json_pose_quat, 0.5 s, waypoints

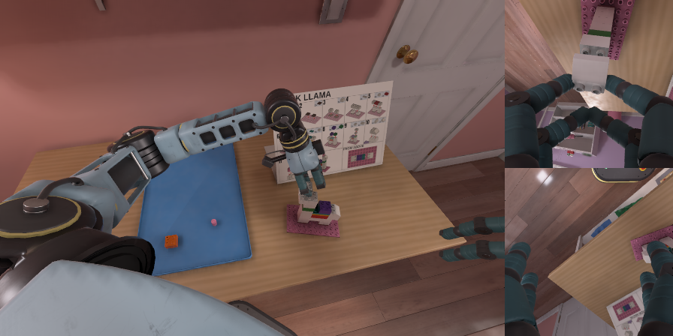R 358 -239 320, 0 0 -100, 0 100 0, 112, tips 19 -66 131, 19 66 131, -19 66 131, -19 -66 131. L 456 41 196, 3 -50 -87, 91 38 -18, 25, tips 18 21 130, 19 -21 130, -19 -5 125, -19 5 125. Base. Camera 120 35 644, 54 30 -79, 48 -88 0
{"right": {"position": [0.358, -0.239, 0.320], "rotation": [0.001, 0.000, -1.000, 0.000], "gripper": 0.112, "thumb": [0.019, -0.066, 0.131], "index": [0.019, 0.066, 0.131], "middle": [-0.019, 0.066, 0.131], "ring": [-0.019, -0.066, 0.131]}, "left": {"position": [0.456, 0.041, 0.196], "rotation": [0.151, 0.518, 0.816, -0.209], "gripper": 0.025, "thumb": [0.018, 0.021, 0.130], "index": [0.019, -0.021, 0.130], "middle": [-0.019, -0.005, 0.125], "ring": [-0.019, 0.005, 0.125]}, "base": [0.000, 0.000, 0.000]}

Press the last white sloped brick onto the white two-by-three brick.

{"left": {"position": [0.456, 0.036, 0.180], "rotation": [0.157, 0.525, 0.813, -0.197], "gripper": 0.010, "thumb": [0.018, -0.004, 0.119], "index": [0.020, 0.016, 0.109], "middle": [-0.019, 0.015, 0.112], "ring": [-0.019, -0.015, 0.112]}}
